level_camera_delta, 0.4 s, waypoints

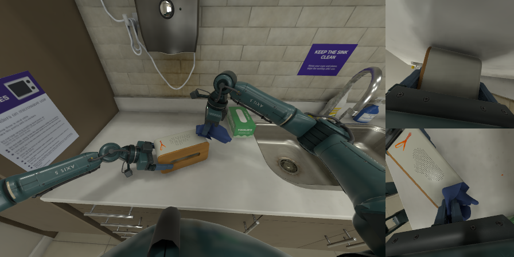R 51 349 401, -24 97 2, 11 1 99, 9. L -111 446 345, 80 50 32, -37 0 93, 100. Base. Head -9 40. Camera 494, 0 64 76, 100 0 0

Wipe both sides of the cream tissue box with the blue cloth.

R413501467500505509498 L500499500500500499494 B500500500 E501500
